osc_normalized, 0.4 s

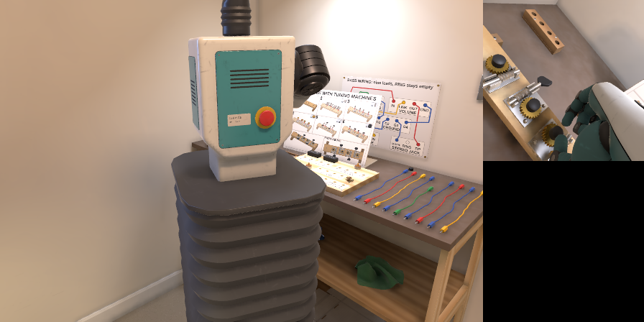R 675 -218 78, 0 1 -100, 70 -72 0, 5, tips 18 32 107, 18 60 108, 6 43 74, -10 40 66, -21 39 60. Base. Camera -743 209 510, 90 -26 -35, -29 -96 -2

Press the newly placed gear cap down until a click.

[-0.007, 0.004, -0.082, 0.000, 0.000, 0.000, 1.00, -0.001, 0.026, 0.001, 0.000, -0.037, 0.000, 0.000, 0.000, 0.000, 0.000, 0.000, 0.000, 0.000, 0.000, 0.000, 0.000, 0.000, 0.000]
